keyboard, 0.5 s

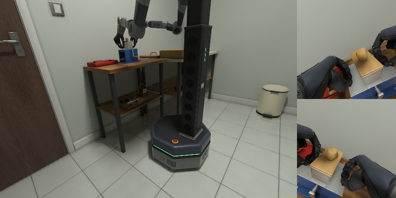R -159 1 1471, -22 96 -14, -73 -7 68, 21, tips 15 30 124, 24 65 125, 6 67 125, -10 43 56, -22 42 51. L -250 0 1370, 12 96 24, 75 7 -65, 21, tips 16 -30 125, 24 -65 125, 6 -66 125, -10 -43 56, -22 -41 51. Base. Camera 950, -2 37 93, 100 6 0

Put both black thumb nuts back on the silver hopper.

R> a1 f2 w3 z10 thumb 0 -16 3 index 1 11 2 middle 0 12 2 L> a3 f2 w1 z10 thumb -1 17 3 index 1 -10 1 middle 0 -13 3
